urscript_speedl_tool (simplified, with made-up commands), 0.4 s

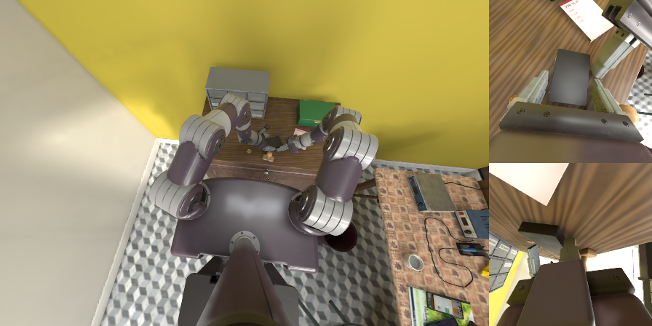R 205 864 420, -63 77 6, 31 33 -89, 0. L 146 852 458, 65 72 23, 33 -1 -94, 82. Camera 886, 0 93 36, 100 0 0

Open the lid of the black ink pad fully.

right: speedl(in_tool([0.002, 0.001, 0.003, 0.00, 0.00, 0.00]), a=5)
right: rq_move(255)
left: speedl(in_tool([-0.003, 0.001, 0.004, 0.00, 0.00, 0.00]), a=5)
left: rq_move(33)
